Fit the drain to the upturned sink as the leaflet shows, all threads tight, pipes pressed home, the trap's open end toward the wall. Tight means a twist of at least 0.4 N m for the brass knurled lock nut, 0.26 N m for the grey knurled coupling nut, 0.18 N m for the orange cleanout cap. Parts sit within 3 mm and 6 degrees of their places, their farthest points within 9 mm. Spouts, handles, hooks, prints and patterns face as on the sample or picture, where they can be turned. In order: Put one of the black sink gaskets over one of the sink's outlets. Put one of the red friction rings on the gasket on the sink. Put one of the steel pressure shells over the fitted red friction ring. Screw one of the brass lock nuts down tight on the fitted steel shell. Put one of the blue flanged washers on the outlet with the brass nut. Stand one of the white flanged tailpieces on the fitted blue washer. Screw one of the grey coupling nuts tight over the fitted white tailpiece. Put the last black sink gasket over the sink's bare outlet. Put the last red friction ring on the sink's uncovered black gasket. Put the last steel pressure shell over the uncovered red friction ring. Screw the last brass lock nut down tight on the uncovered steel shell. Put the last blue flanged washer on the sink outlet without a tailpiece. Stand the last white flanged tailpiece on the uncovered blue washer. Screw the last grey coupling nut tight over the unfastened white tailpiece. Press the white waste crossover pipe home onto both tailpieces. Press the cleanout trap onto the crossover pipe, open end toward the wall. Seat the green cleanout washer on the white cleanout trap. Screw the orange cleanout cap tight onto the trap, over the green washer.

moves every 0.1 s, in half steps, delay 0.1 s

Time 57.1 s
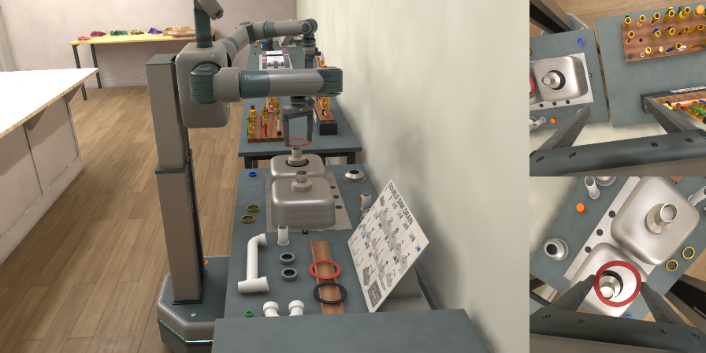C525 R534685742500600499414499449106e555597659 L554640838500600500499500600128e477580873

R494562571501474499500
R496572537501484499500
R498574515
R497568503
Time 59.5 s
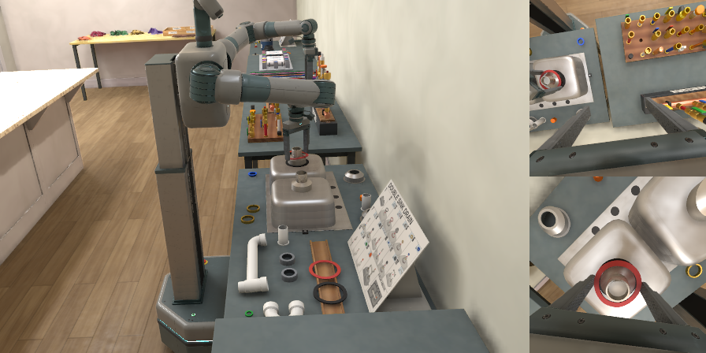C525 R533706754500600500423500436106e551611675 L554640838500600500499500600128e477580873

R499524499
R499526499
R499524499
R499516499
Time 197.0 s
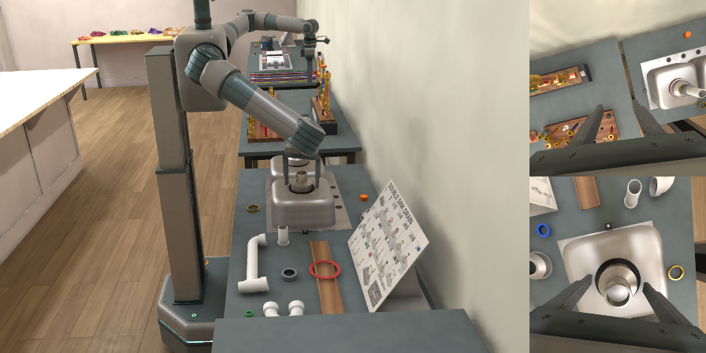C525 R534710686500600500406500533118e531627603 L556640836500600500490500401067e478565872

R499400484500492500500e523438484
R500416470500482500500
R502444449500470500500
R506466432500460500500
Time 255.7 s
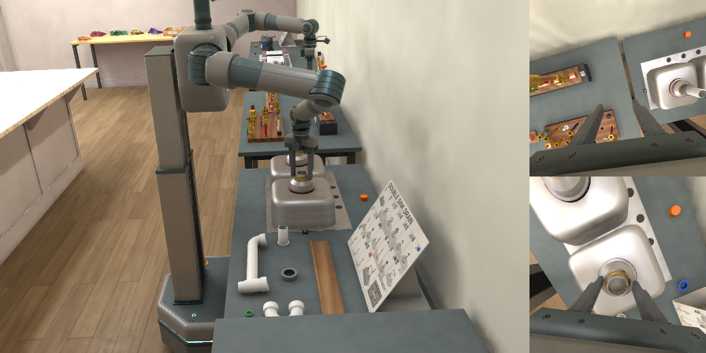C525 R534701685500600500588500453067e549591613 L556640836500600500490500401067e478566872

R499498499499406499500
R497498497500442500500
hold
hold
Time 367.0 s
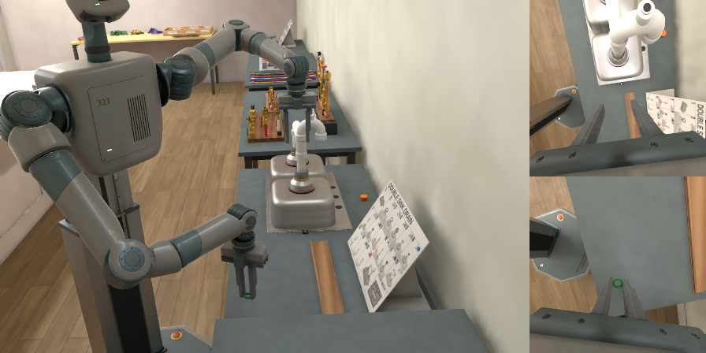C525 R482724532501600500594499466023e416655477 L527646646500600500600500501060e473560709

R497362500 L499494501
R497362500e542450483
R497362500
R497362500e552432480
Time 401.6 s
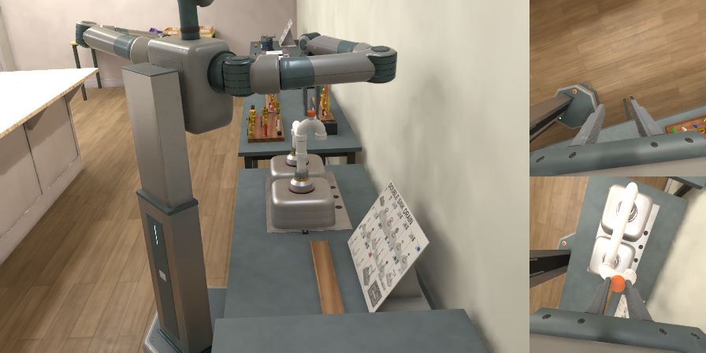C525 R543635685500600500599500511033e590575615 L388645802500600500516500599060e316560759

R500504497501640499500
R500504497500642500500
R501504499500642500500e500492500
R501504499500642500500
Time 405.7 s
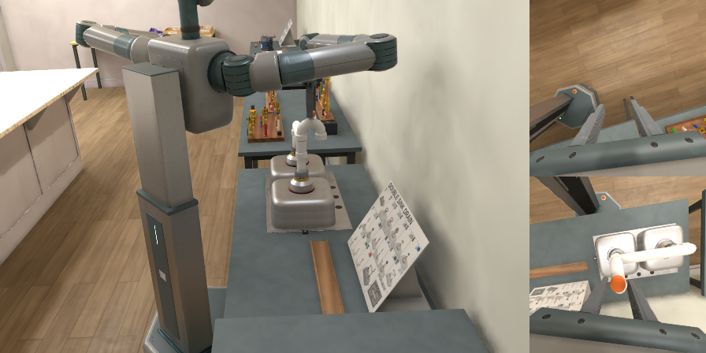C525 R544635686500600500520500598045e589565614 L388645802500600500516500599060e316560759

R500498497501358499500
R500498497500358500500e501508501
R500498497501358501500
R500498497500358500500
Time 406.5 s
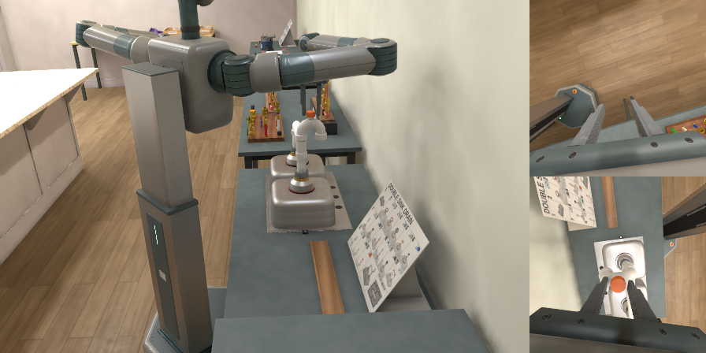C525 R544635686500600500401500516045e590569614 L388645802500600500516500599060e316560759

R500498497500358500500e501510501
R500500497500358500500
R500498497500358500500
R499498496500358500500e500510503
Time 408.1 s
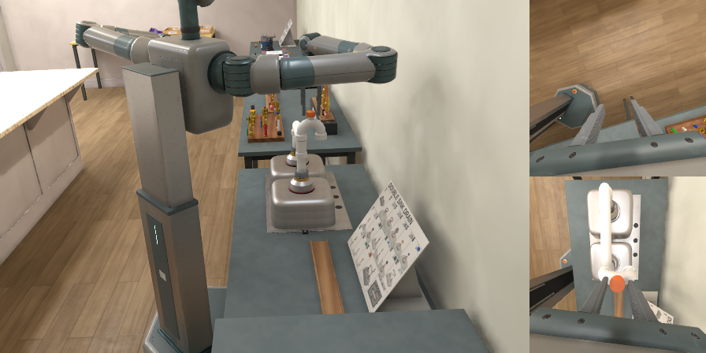C525 R544635686500600500600500495045e590575615 L388645802500600500516500599060e316560759

R500500497500442500500
R500500497501470499500
hold
hold
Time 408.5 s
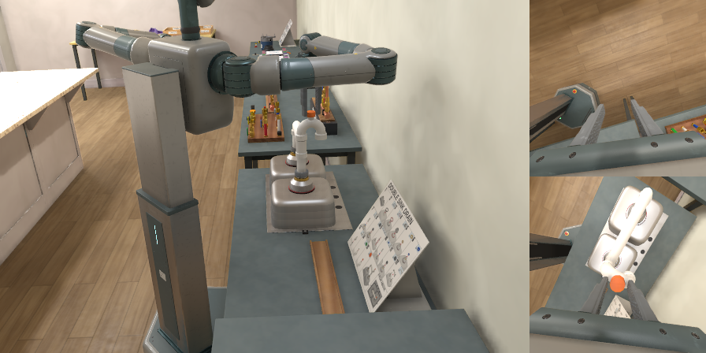C525 R544635686500600500593500537045e590576615 L388645802500600500516500599060e316560759

R499498496500500500500
hold
R500498497500500500460
R500498497500500500460
R500498497500500500464
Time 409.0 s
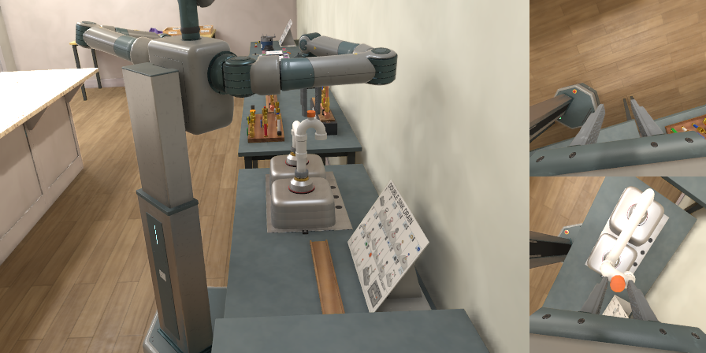C525 R543635686500600500592500538036e590576615 L388645802500600500516500599060e316560759

hold
R500498497500512500500
R500498497500534500500
R500498497500566500500e500488500
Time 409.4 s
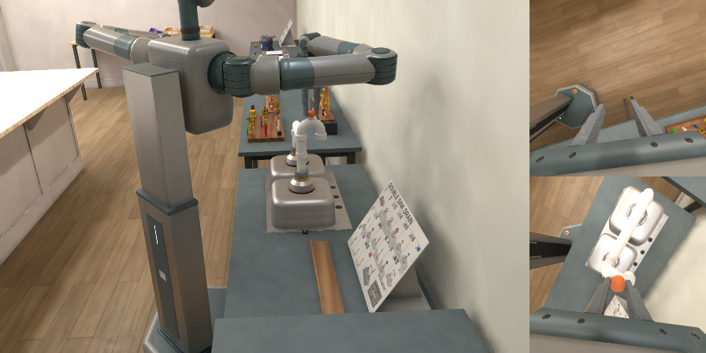C525 R543635686500600500594500535034e590576615 L388645802500600500516500599060e316560759

R500498497500600500500
R500498497500624500500
R500498497500636500500
R500498497500640500500e500490500
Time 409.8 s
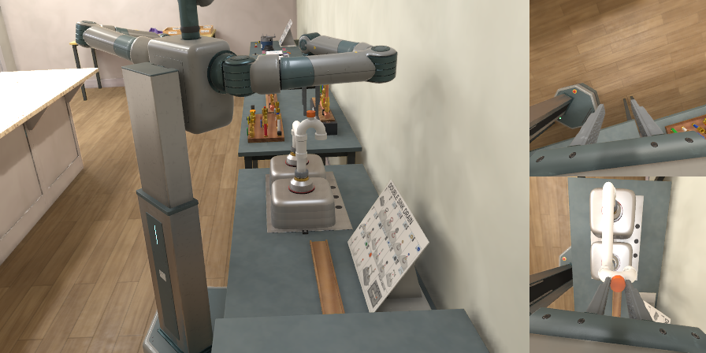C525 R543635686500600500598500480034e590574615 L388645802500600500516500599060e316560759

R500498497500642500500
R502498496500644500500
R502498496500644500500
R502498496500644500500e500488497
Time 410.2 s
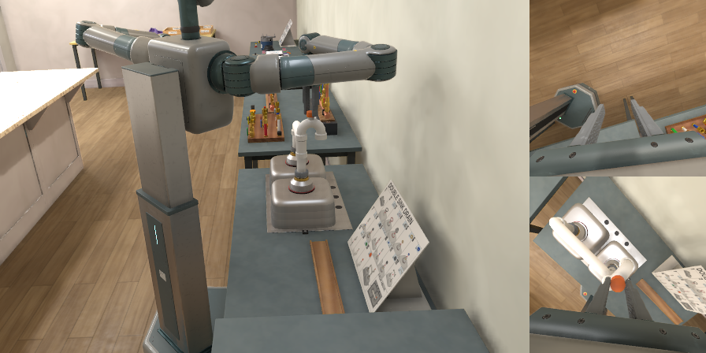C525 R543635686500600500553500415034e590573615 L388645802500600500516500599060e316560759

R502498496500642500500
R502498496500642500500
R502498496500642500500
R502498496500644500500e499488501
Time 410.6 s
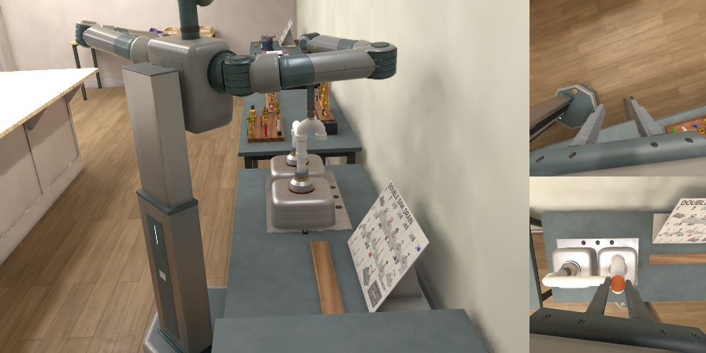C525 R543635686500600500475500403034e590572615 L388645802500600500516500599060e316560759

R502498496500644500500
R502498496500644500500
R502498496500642500500e500488497
R502498496500642500500
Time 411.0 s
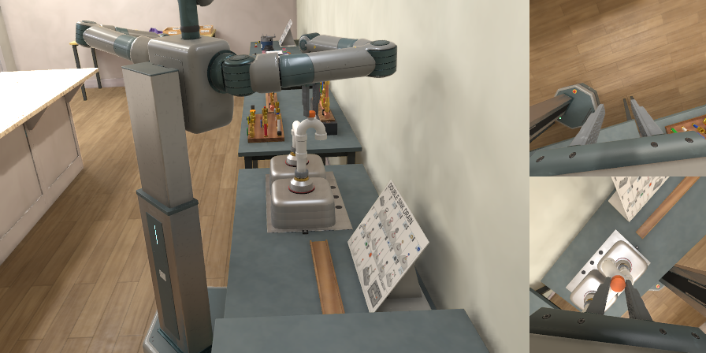C525 R543635686500600500412500452034e590570615 L388645802500600500516500599060e316560759

R502498496500642500500
R500498494500644500500e497488503
R500498494500644500500
R500498494500642500500
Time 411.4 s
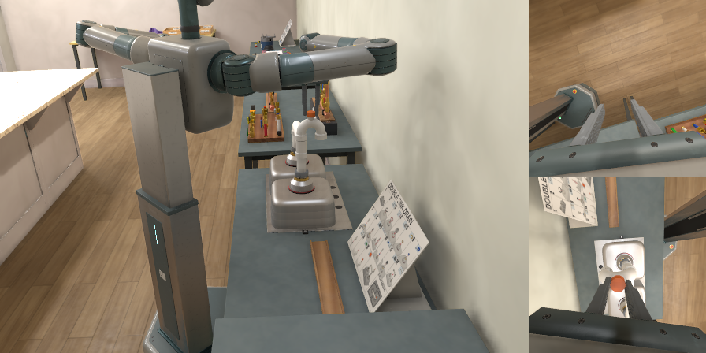C525 R543635686500600500405500531034e590569614 L388645802500600500516500599060e316559759

R500498494500642500500e497486503
R500498494500642500500
R500498494500644500500
R499498496500644500500
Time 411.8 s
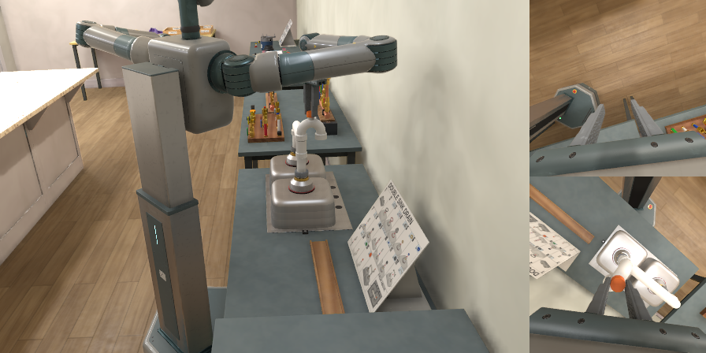C525 R544635686500600500457500590034e590566614 L388645802500600500516500599060e316560759

R499498496500642500500e497486506
R499498496500630500500
R500498497500608500500
R500498497500576500500
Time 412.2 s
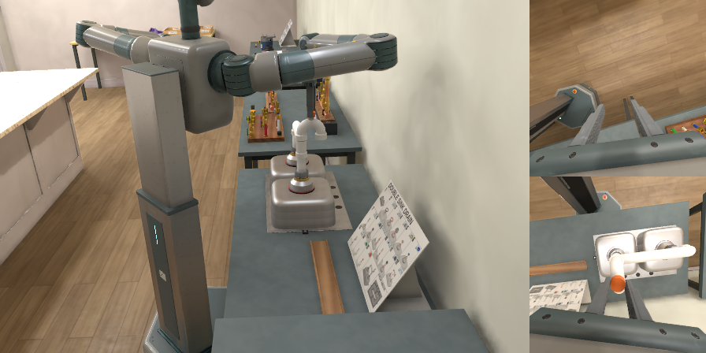C525 R544635686500600500533500594034e589565614 L388645802500600500516500599060e316560759

R500498497500544500500
hold
hold
hold
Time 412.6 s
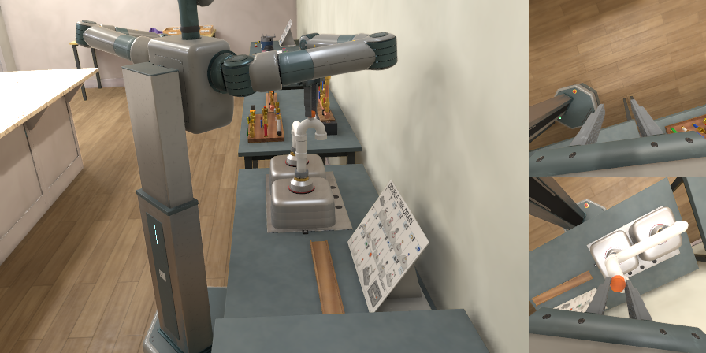C525 R543635686500600500557500582034e589564614 L388645802500600500516500599060e316560759

hold
R500498497500500500512
hold
hold
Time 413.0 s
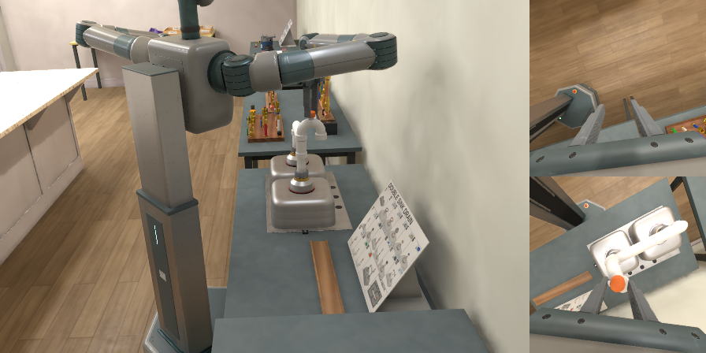C525 R544635686500600500557500582046e589564614 L388645802500600500516500599060e316560759

hold
R499500496500496500500
R499500496500476500500
R499500496500452500500
R500498497500416500500e501502499
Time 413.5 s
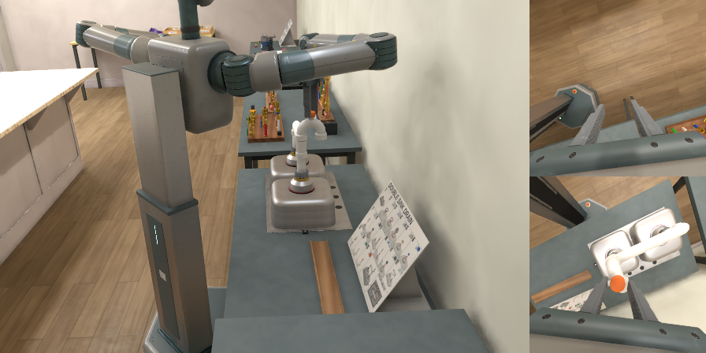C525 R543635686500600500551500586046e589564614 L388645802500600500516500599060e316560759

R500498497500388500500
R500498497500368500500
R499500496500360500500
R500500497500358500500e503512500
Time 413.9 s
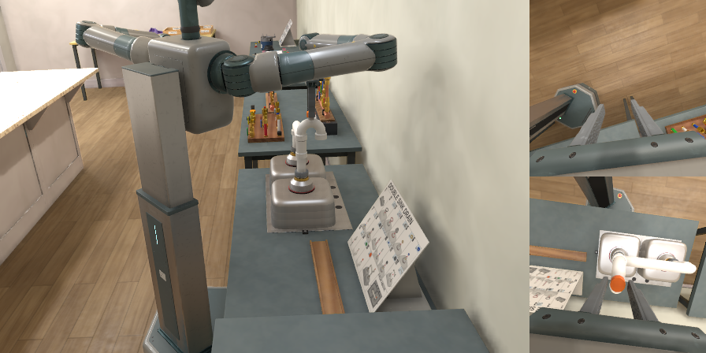C525 R543635686500600500491500600046e589565614 L388645802500600500516500599060e316560759

R500498497501358501500
R500498497501358501500
R499498496500358500500e501510501
R500500497501356499500
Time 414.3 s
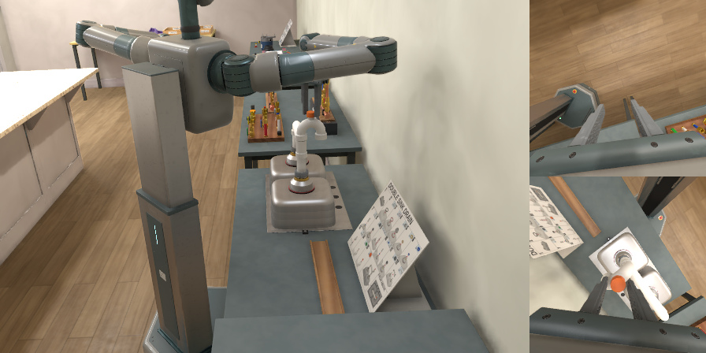C525 R543635686499600500422500562046e590567614 L388645802500600500516500599060e316560759

R500498497501356499500
R500500497500356500500e501510501
R499498496500358500500
R499498496500358500500
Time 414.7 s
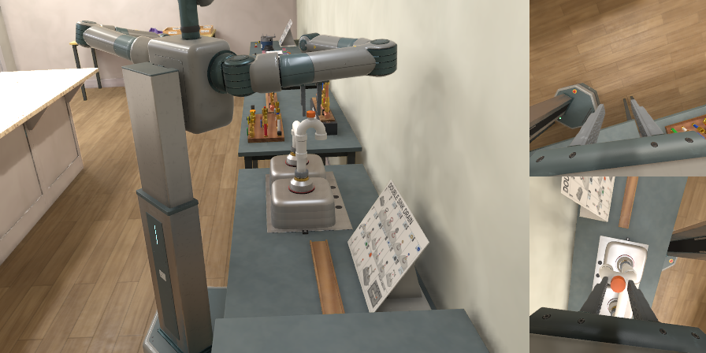C525 R544635686500600500401500485046e590569614 L388645802500600500516500599060e316560759

R500498497500358500500e500506503
R500500497500358500500
R500500497500358500500
R499500496500356500500
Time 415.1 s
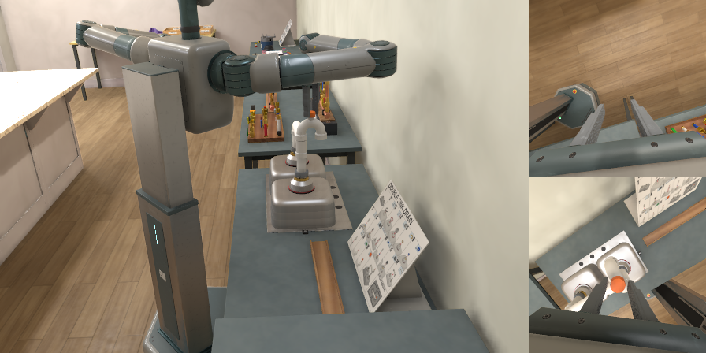C525 R544635686500600500443500418046e590570615 L388645802500600500516500599060e316560759

R500498497500356500500e500506503
R500498497500358500500
R500498497500358500500
R499500496500358500500
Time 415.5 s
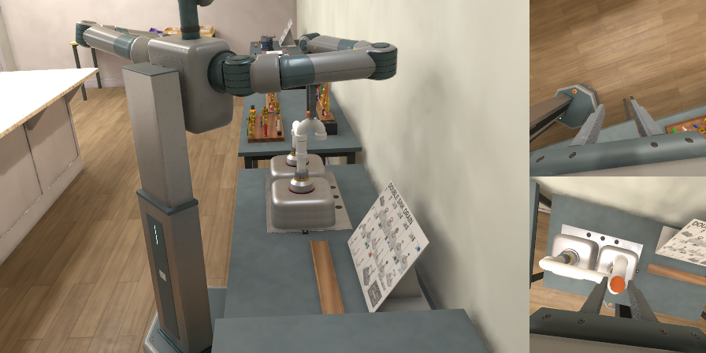C525 R544635686500600500521500402046e590572615 L388645802500600500516500599060e316560759

R499500496500356500500e500510503
R500498497500358500500
R500498497500358500500
R500498497500358500500e500506503
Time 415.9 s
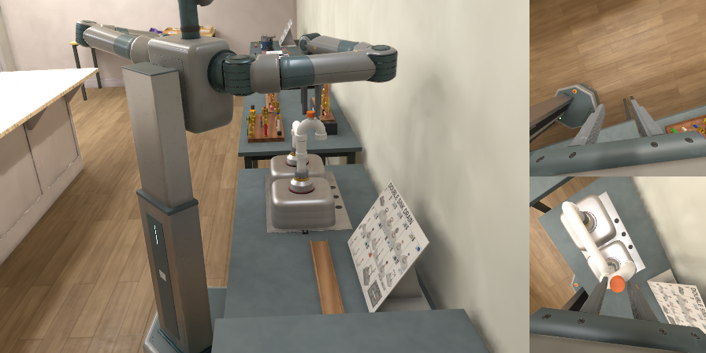C525 R544635686500600500585500448046e590574615 L388645802500600500516500599060e316559759

R500500497500360500500
R500498497501380499500
R500498497501406499500
R499498496500442500500
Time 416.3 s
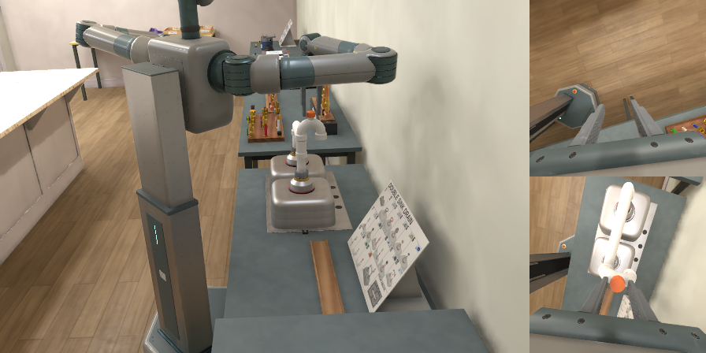C525 R544635686500600500598500520046e590575615 L388645802500600500516500599060e316559759

R499500496500470500500
hold
R500500497
hold
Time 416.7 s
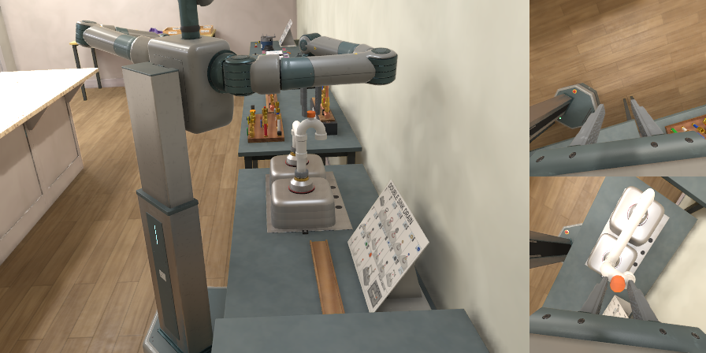C525 R543635686500600500592500538046e590576615 L388645802500600500516500599060e316559759

hold
R500498497500500500460
R500498497500500500460
R500498497500500500466
hold
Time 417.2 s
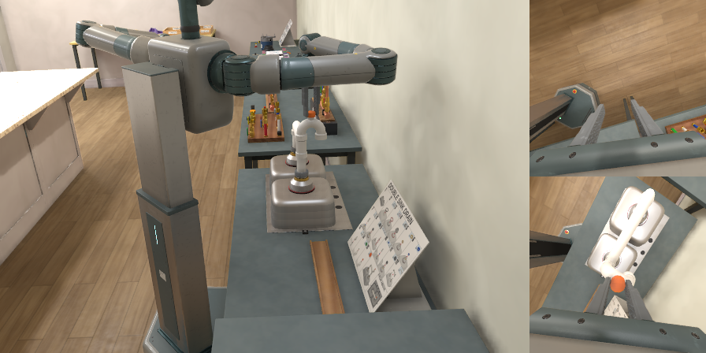C525 R543635686500600500592500539034e590576615 L388645802500600500516500599060e316559759

R500498497500512500500
R500498497500534500500
R500498497500566500500e500490500
R502498496500600500500
R502498496500624500500
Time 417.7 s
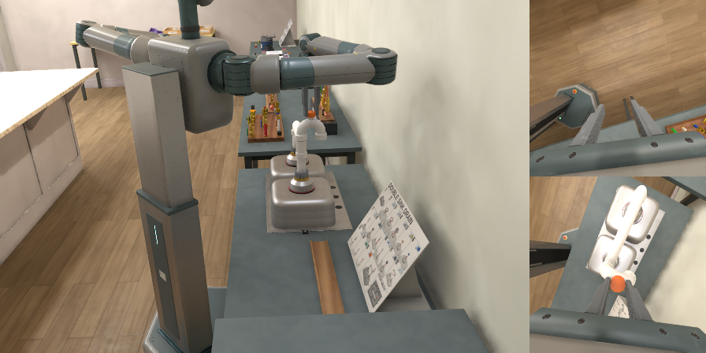C525 R543635686500600500597500523034e590576615 L388645802500600500516500599060e316559759

R500498497500636500500
R500498497500642500500e498488504
R502498496500642500500
R502498496500644500500
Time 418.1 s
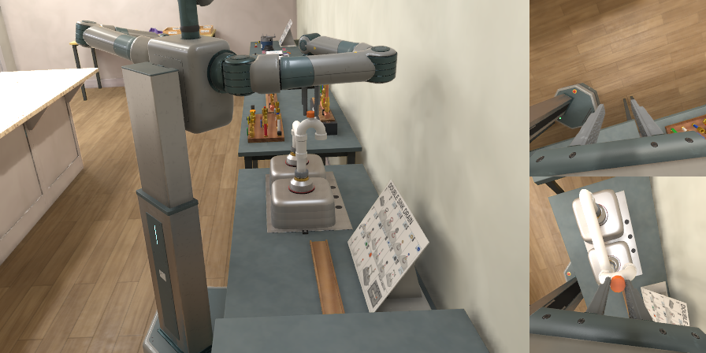C525 R543635686500600500588500452034e590574615 L388645802500600500516500599060e316559759

R502498496500642500500
R502498496500644500500e499488501
R502498496500642500500
R502498496500644500500
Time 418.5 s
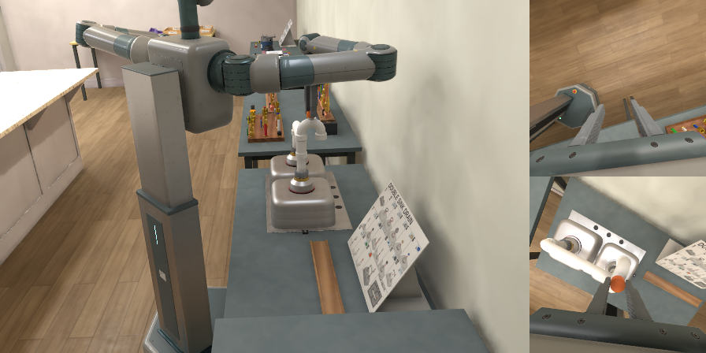C525 R543635686500600500515500401034e590572615 L388645802500600500516500599060e316559759

R502498496500642500500e499488501
R502498496500644500500
R502498496500642500500
R502498496500644500500e499488501
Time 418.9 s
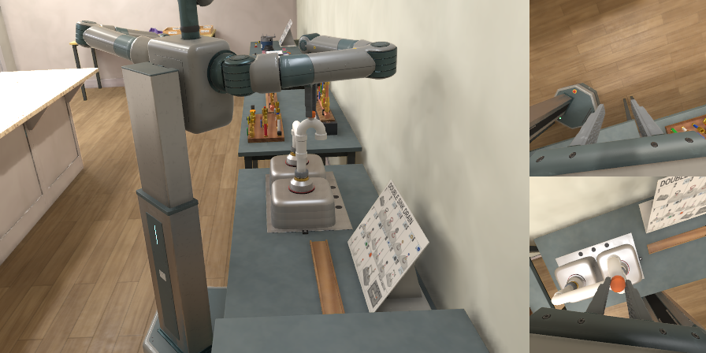C525 R543636686500600500447500415034e590571615 L388645802500600500516500599060e316560759

R502498496500642500500
R502498496500644500500
R502498496500642500500
R502498496500644500500e499488501
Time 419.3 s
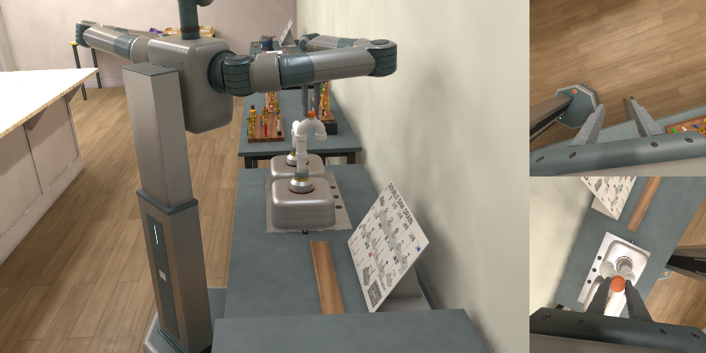C525 R543636686500600500400500490034e590569614 L388645802500600500516500599060e316560759

R502498496500642500500
R500498494500644500500
R500498494500642500500e499486499
R502498496500642500500
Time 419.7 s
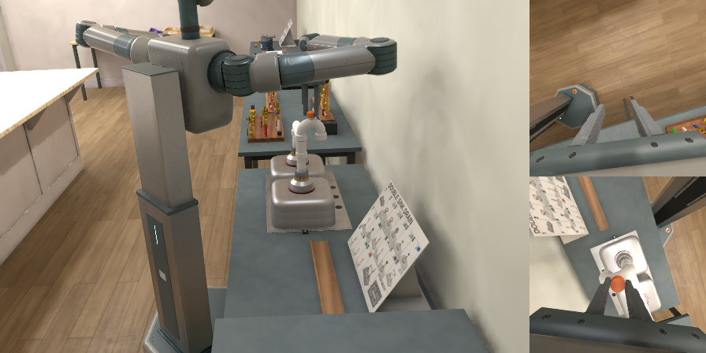C525 R543636686500600500418500558034e590568614 L388645802500600500516500599060e316560759

R502498496500642500500
R500498497500644500500
R500498497500644500500e500488500
R500498497500632500500
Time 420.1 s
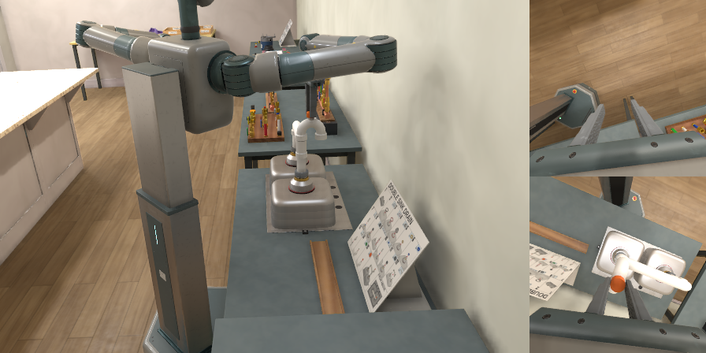C525 R543636686500600500486500599034e590566614 L388645802500600500516500599060e316560759

R500498497500608500500
R500498497500576500500
R500498497500542500500
hold
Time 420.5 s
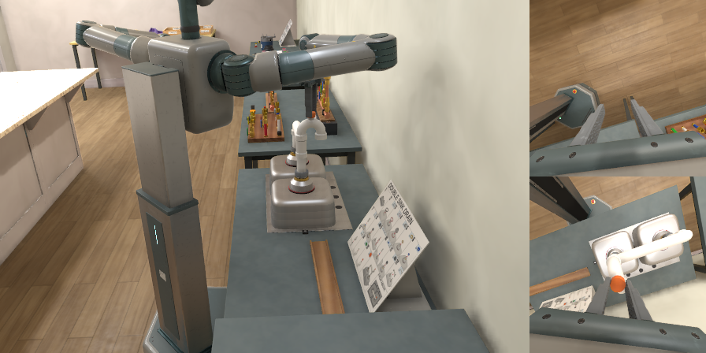C525 R543636686500600500550500587034e589565614 L388645802500600500516500599060e316560759

R500498497500506500500
hold
hold
R500498497500500500511
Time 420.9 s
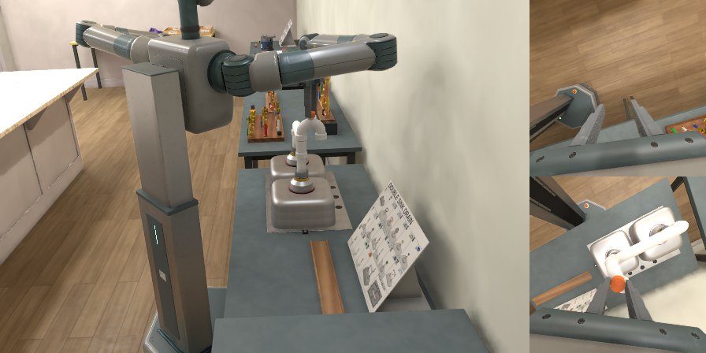C525 R543636686500600500557500582034e589565614 L388645802500600500516500599060e316560759

hold
hold
hold
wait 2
R499500496500478500500
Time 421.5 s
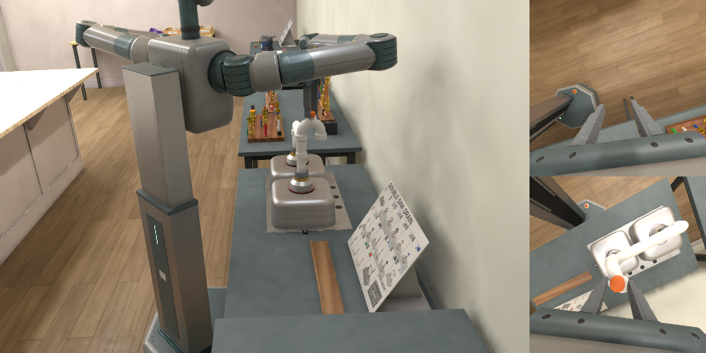C525 R544636686500600500557500582045e589565614 L388645802500600500516500599060e316560759

R499500496500452500500
R499500496500414500500e501502499
R500498497501386499500
R500498497501368499500
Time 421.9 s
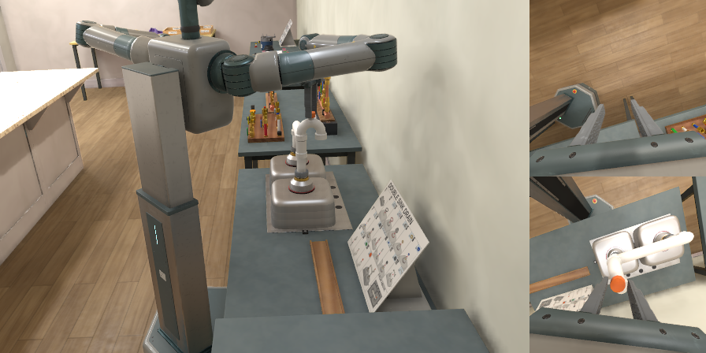C525 R543636686500600500537500593045e589565614 L388645802500600500516500599060e316560759

R500498497500362500500
R502498496500360500500e501510499
R502498496500358500500
R500498497500358500500
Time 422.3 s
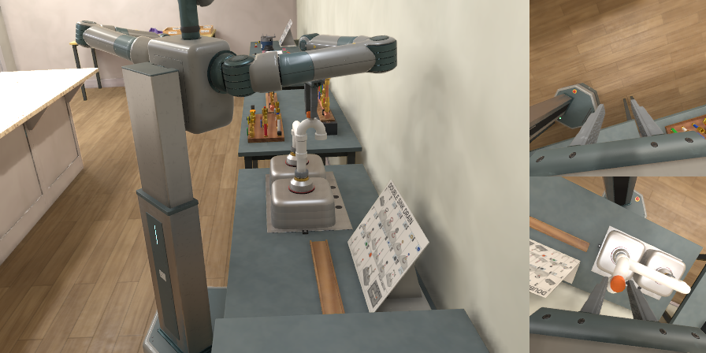C525 R543636686500600500462500593045e590567614 L388645802500600500516500599060e316560759

R499500496500358500500e501512501
R499500496500358500500
R500498497500358500500
R500498497500358500500e501510501
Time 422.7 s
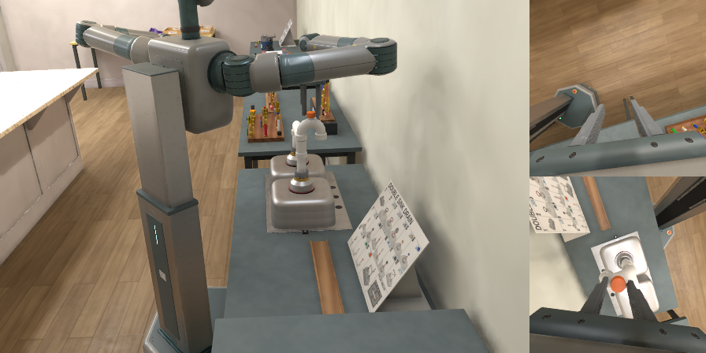C525 R543636686500600500407500536045e590568614 L388645802500600500516500599060e316560759

R500498497500360500500
R500500497500360500500
R499500496500358500500e501510499
R499500496500358500500
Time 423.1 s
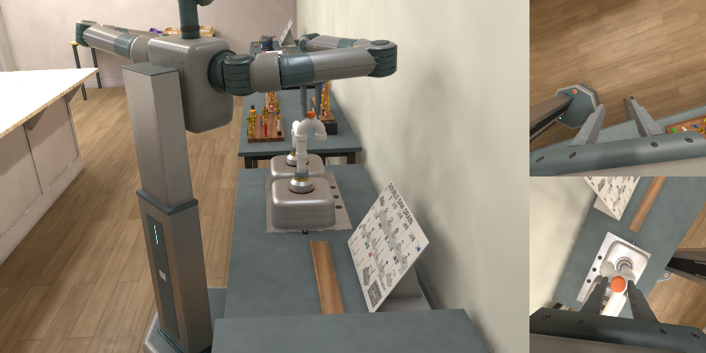C525 R544636686500600500409500458045e590570615 L388645802500600500516500599060e316559759

R499498496500358500500
R500498497499358501500e501508501
R500498497499358501500
R500498497500358500500
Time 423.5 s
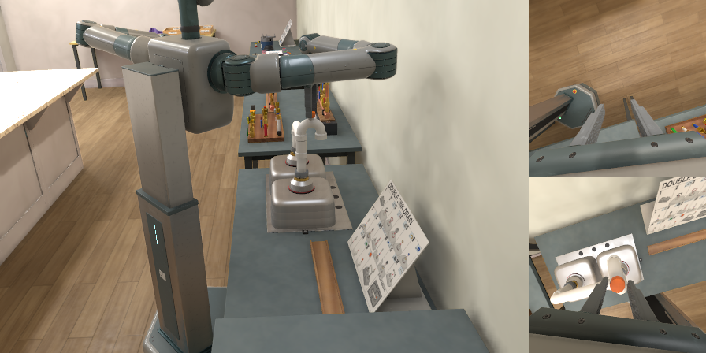C525 R544636686500600500468500405045e590572615 L388645802500600500516500599060e316559759

R500500497500358500500e500506503
R500500497500358500500
R500498497500358500500
R499498496500358500500
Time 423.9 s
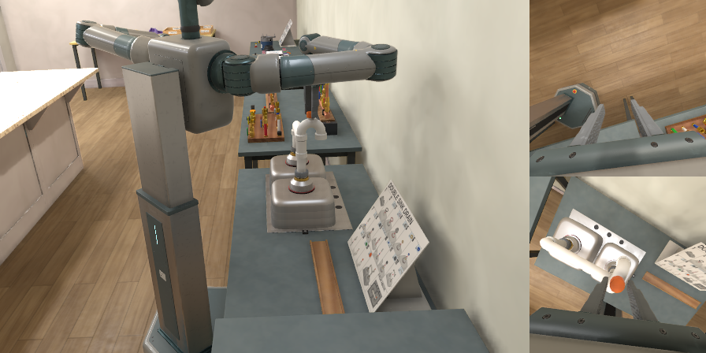C525 R544636686500600500547500412045e590573615 L388645802500600500516500599060e316560759

R499498496500358500500e500508503
R499500496500358500500
R500498497500362500500
R500498497500382500500e500506503
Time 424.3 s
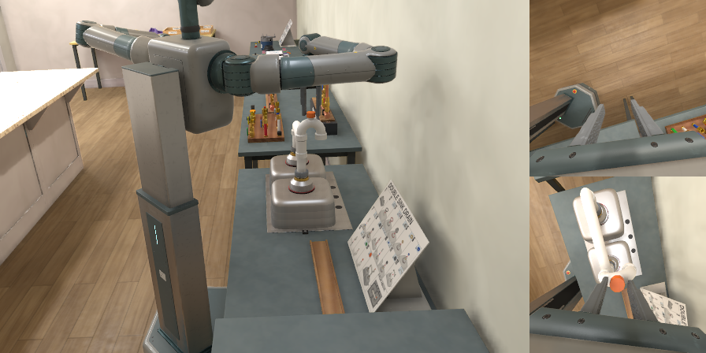C525 R544636685500600500596500473045e590575615 L388645802500600500516500599060e316560759

R500498497500406500500
R500500497500442500500
hold
hold
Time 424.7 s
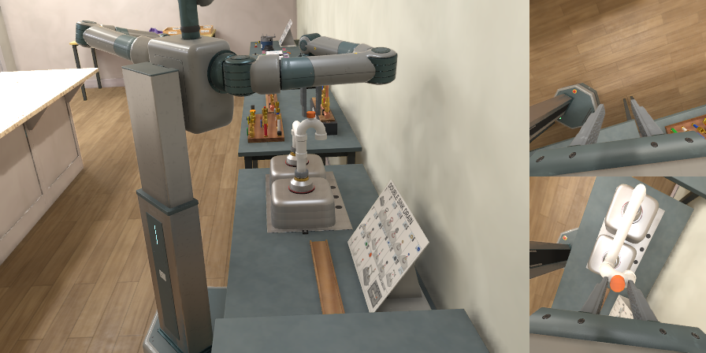C525 R544636686500600500595500531045e590576615 L388645802500600500516500599060e316560759

hold
hold
R500498497501500499460
R500498497501500499460
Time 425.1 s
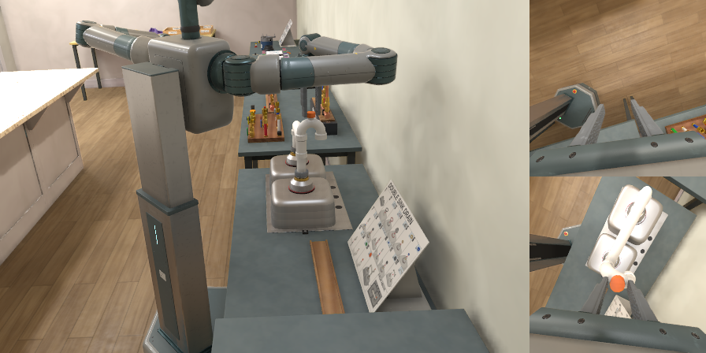C525 R544636686500600500594500535045e590576615 L388645802500600500516500599060e316560759

R500498497500500500460
R500498497500500500490
R500498497500504500490
R500498497500522500490
R500498497500548500500
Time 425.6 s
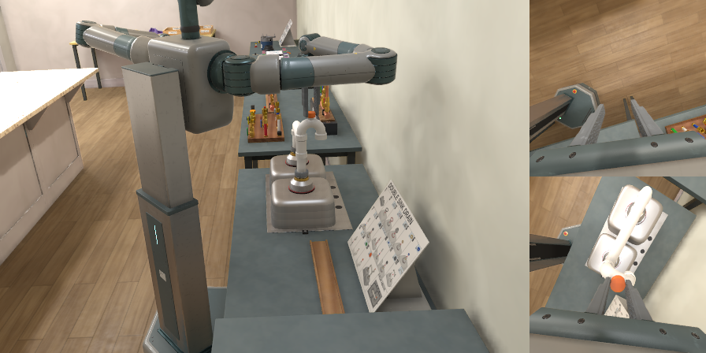C525 R543636686500600500594500534034e590576615 L388645802500600500516500599060e316560759

R500498497500584500500e500492500
R500498497500612500500
R500498497500630500500
R500498497500638500500e502490496
